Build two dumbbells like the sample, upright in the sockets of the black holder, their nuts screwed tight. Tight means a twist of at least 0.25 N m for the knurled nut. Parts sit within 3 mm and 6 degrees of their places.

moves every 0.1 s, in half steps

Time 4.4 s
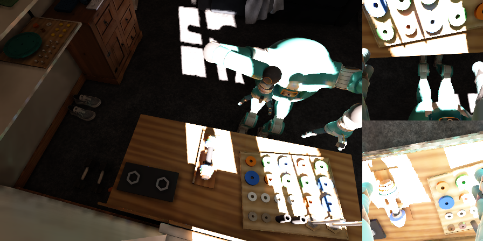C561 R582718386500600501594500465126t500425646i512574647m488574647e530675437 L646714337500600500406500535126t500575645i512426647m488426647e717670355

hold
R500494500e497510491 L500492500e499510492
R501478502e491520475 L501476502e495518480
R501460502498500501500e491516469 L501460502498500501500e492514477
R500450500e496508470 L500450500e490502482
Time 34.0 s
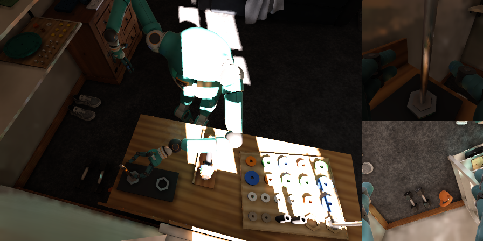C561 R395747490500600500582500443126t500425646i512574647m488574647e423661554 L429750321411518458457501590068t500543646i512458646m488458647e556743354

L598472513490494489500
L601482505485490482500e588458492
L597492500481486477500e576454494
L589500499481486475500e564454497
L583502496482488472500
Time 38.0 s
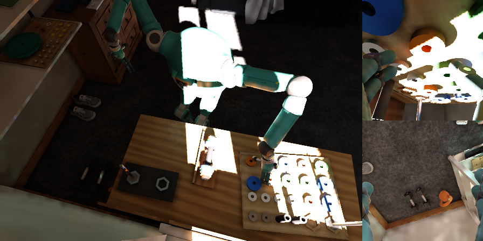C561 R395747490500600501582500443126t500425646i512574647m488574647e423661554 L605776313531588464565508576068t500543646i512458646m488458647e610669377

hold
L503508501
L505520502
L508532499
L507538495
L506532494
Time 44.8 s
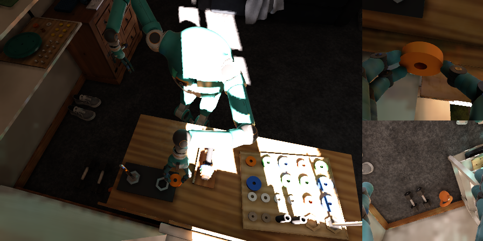C561 R395747490500600501582500443126t500425646i512574647m488574647e423661553 L480731303484587453598508480044t500530645i512467646m488472646e561705344

L402464517498528501500
L401464520498528501500
L404464521498526501500
L402464524498526501500
L402464524498526501500
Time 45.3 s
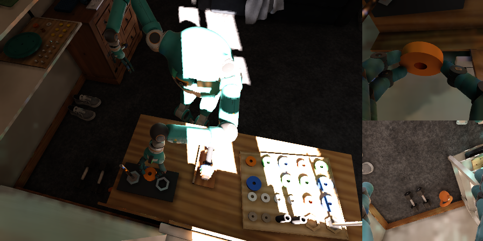C561 R395747490500600501582500443126t500425646i512574647m488574647e423661553 L453722309473587458590507456044t500530645i512467646m488472646e539701344

L403464525499524503500
L403464525499522503500
L404464527500518500500
L405464527500512500500
L419470524498508501500m500518494
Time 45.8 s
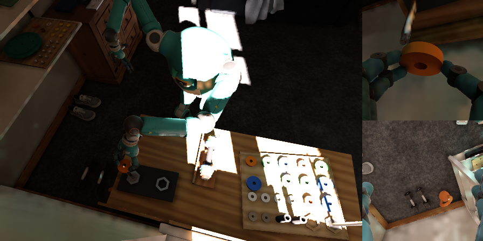C561 R395747490500600501582500443126t500425646i512574647m488574647e423661553 L426712315466587464581507442044t500530645i512467646m488472646e515692353

L439476519
L463486511
L485492505
hold
hold
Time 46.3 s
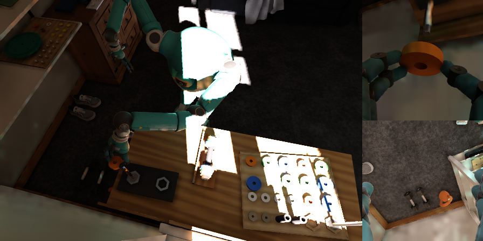C561 R395747490500600501582500443126t500425646i512574647m488574647e423661553 L420710318465586463580507441044t500531645i512467646m488472646e506688359

hold
L504518501501500502500
L510536503e522524479
L509542501503500501500e521526482
L505536502e513522489
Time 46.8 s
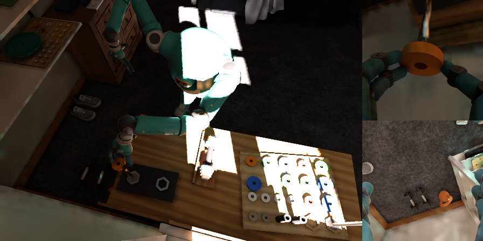C561 R395747490500600501582500443126t500425646i512574647m488574647e423661553 L421717318464586464580509441044t500531645i512467646m488472646e509693356

L501526502501500504500
L500526500
L500528500503500501500
L500536500
L501550502
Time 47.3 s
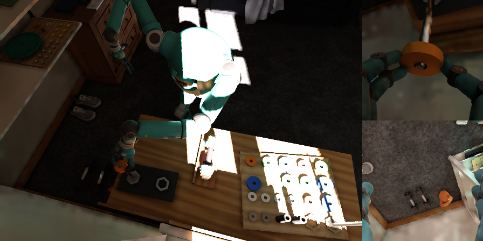C561 R395747490500600501582500443126t500425646i512574647m488574647e423661553 L421726318463586465580511441044t500531645i512467646m488472646e511698354

L501568502
L500586500
L500598500
L501604502
L501604502
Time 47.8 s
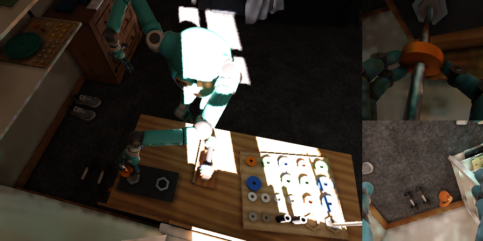C561 R395747490500600501582500443126t500425646i512574647m488574647e423661554 L421752318463586465580510441044t500531645i512467646m488472646e514712354

L501602502
L501600502e505546509
L501596502e501540510
L502584499
L502556499
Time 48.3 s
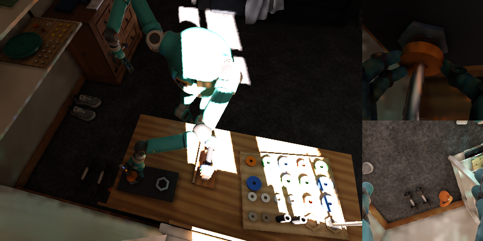C561 R395747490500600501582500443126t500425646i512574647m488574647e423661553 L421778318463586465580510441044t500531645i512467646m488472646e515725357

L501532502
L501512502t500477494i500524493
hold
L500502500
hold
L500498500
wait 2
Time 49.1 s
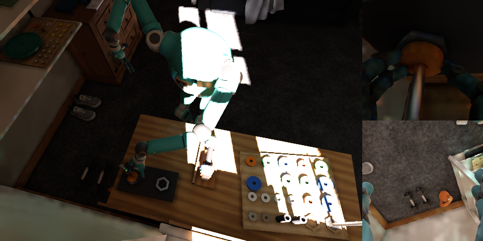C561 R395747490501600501582500443126t500425646i512574647m488574647e423661553 L421780318463586465580510441044t500531645i512467646m488472646e514727357

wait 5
Lt500478494i500522494m500517494
L500502500t500489498i500511498m500508498
Lt500501500i500500501m500499500
L500504500t500502500i500498500m500498500
Lt500503500i500498500m500497500
Lt500503500i500497499m500495500
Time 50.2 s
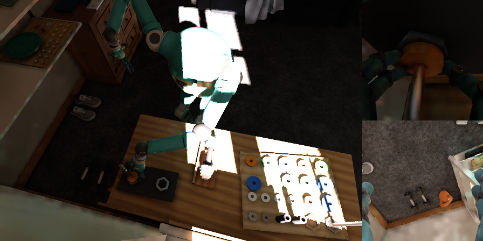C561 R395747490500600501582500443126t500425646i512574647m488574647e423661553 L421781318463586465580510441047t500533646i512465647m488472646e514727357

Lt500508500i500492500m500488501
Lt500514500i500486500m500479500
Li500491500
Lm500492500
Lm500499500
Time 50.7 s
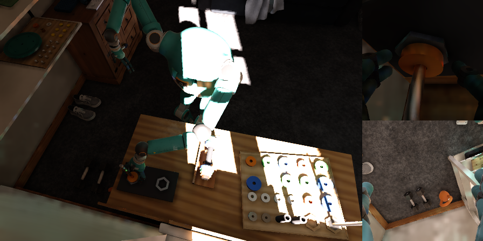C561 R395747490500600501582500443126t500425646i512574647m488574647e423661553 L421781318463586465580510441077t500547646i512453647m488452646e514727358

hold
hold
L508490506m500501500
L518474515
L542462517500498500500
L569456516500496500500
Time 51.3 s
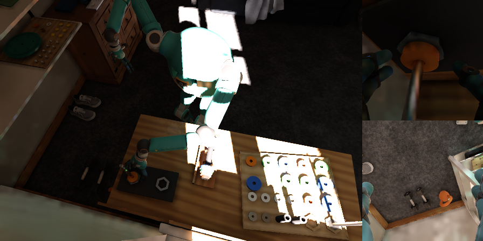C561 R395747490501600501582500443126t500425646i512574647m488574647e423661554 L424777320463586465580510441078t500548646i512453647m488453646e520726354

L589462501502492499500
L597472481502488499500
L600486465504484499500
L599494455504480499500
L595500450501478497500
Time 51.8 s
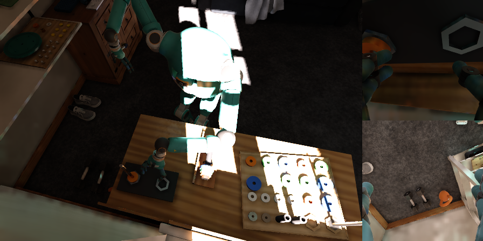C561 R395747490501600500582500443126t500425646i512574647m488574647e423661554 L451769315468587462587511452078t500548646i512453647m488453646e544725347

L594502448501476497500e567486491
L592504449504474499500
L595504450504474499500
L595506452501476497500
L597506456501476497500
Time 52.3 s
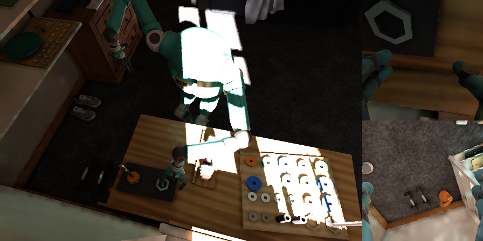C561 R395747490501600500582500443126t500425646i512574647m488574647e423661554 L475770302478588457595510472078t500548646i512453647m488453646e562722346

L598504459502474499500
L601504461502474499500
L602504464501476497500
L601506469501476497500
L603506473502474499500e560474515
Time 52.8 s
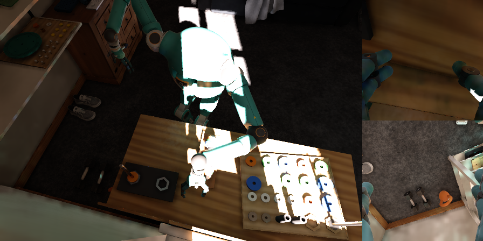C561 R395747490501600500582500443126t500425646i512574647m488574647e423661554 L506772291490589455600509497078t500548646i512453647m488453646e579718349

L604504476500474500500
L606504482499474498500
L606504488501476497500
L606504495502476499500
L606504499500476500500
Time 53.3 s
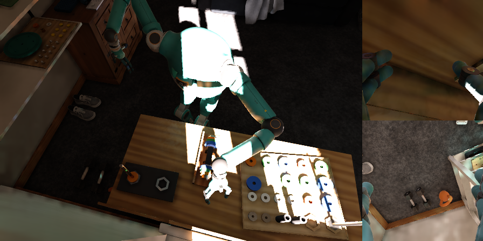C561 R395747490500600500582500443126t500425646i512574647m488574647e423661554 L535773287502589454597509521078t500548646i512453647m488453646e595710355

L607506503501474497500
L606504507501474497500
L606504512499476498500
L605504516499476498500
L605506521502474499500
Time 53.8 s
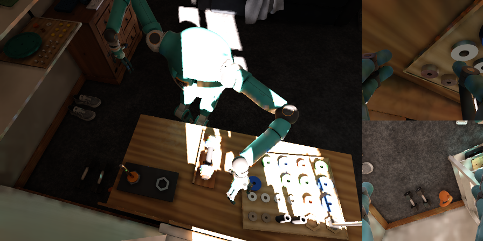C561 R395747490500600500582500443126t500425646i512574647m488574647e423661554 L564774290514589456590508543078t500548646i512453647m488453647e607697364

L604506525502474499500
L603504528499476498500
L604504530499476498500
L602504532500476500500
L599504535500476500500
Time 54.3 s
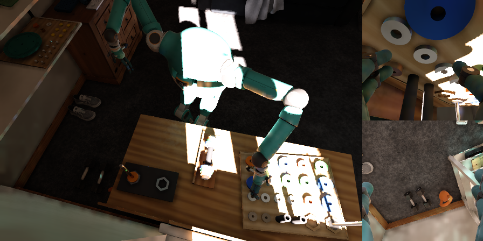C561 R395747490500600501582500443126t500425646i512574647m488574647e423661554 L593775297524588460577508563078t500548646i512453647m488453646e610679371

L600504537501478497500
L600504539501480497500e496462518
L600504539499484498500
L598504538500490500500
L584502534500494500500
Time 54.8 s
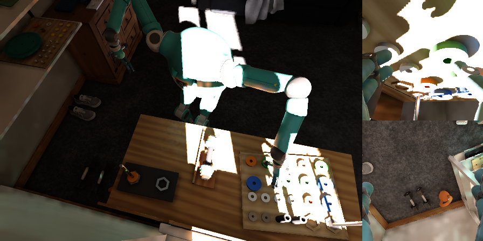C561 R395747490500600501582500443126t500425646i512574647m488574647e423661554 L621777308531588465566507575078t500548646i512453647m488453647e608668376

L562502525500496500500
L537502515
L515500505
hold
L500500500
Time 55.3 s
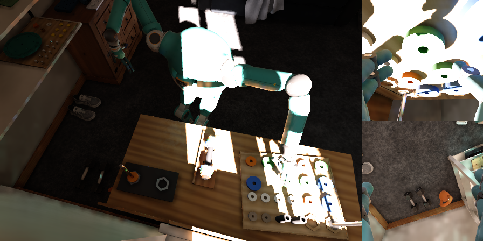C561 R395747490500600501582500443126t500425646i512574647m488574647e423661554 L630777311532588465564507576078t500548646i512453647m488453647e608666377

hold
L501506497
L502514495
L504526492499500498500
L504536492
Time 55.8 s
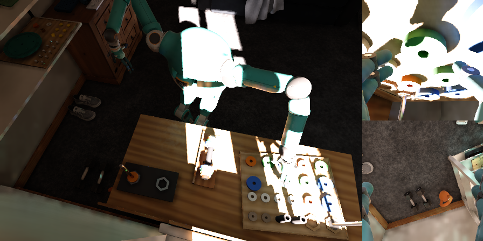C561 R395747490500600501582500443126t500425646i512574647m488574647e423661554 L630781310532588465565507576078t500548646i512453647m488453647e609669376

L504536494
L504526494
L503514497
hold
hold
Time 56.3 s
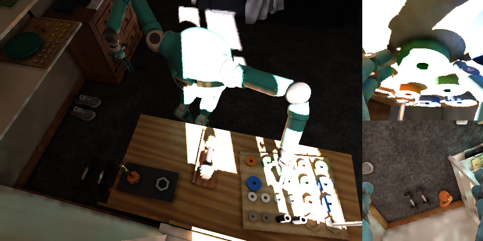C561 R395747490500600501582500443126t500425646i512574647m488574647e423661554 L631786309532588465564507576078t500548646i512453647m488453647e610675374

hold
L500502500
L499504498
L499506498
L500506500
L500508500
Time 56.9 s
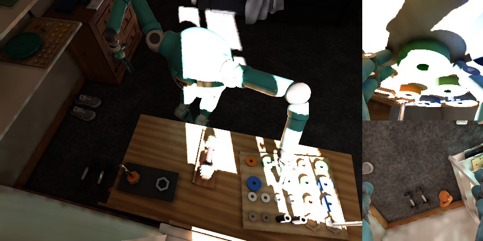C561 R395747490500600501582500443126t500425646i512574647m488574647e423661554 L631786309533588465565506576078t500549645i512453647m488453647e611675374

L500500500t500499500
hold
hold
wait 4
L500498500
hold
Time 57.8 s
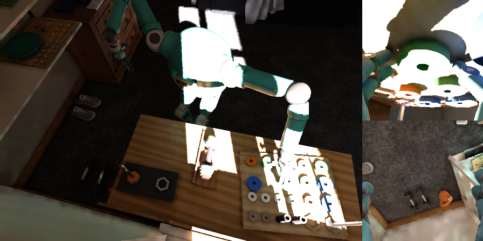C561 R395747490500600501582500443126t500425646i512574647m488574647e423661553 L631786309532588465564507576077t500548645i512453647m488453647e610675374

hold
hold
Lt500492500i500508500m500509500
Lt500489500i500512500m500512500
Lt500490500i500512500m500512500
Lt500499500i500501500m500501500
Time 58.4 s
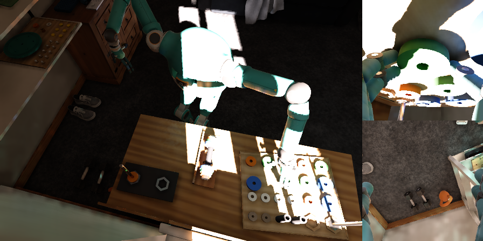C561 R395747490500600501582500443126t500425646i512574647m488574647e423661554 L631786309532588465564507576060t500540646i512462647m488464647e610675374

Lt500491498i500505499m500504499
Lt500481496i500513498m500511498
Lt500475494i500519497m500517497
Lm500513498
Lt500474493i500525494m500515497
Lm500516497
hold
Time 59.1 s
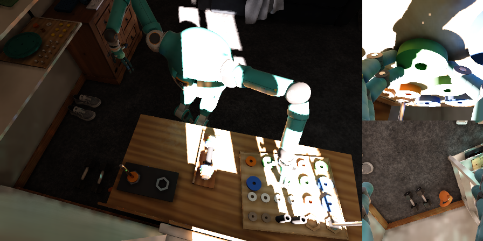C561 R395747490500600501582500443126t500425646i512574647m488574647e423661554 L631786309532588464565507576054t500536645i512462646m488468646e610675374

Li500525495
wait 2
L500490500
L497470499
L480448490502502499500
L450436479500504500500
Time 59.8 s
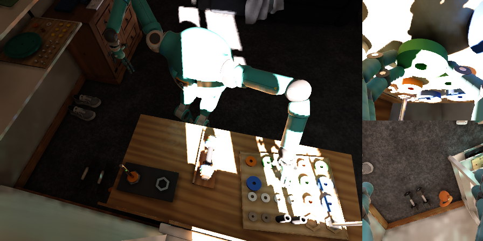C561 R396747490500600501582500443126t500425646i512574647m488574647e423661553 L630782309532588465565507576054t500536645i512462647m488469646e609671375

L426438471500506500500
L413448465500510500500
L406458461500514500500
L404464462500518500500
L404466462500520500500
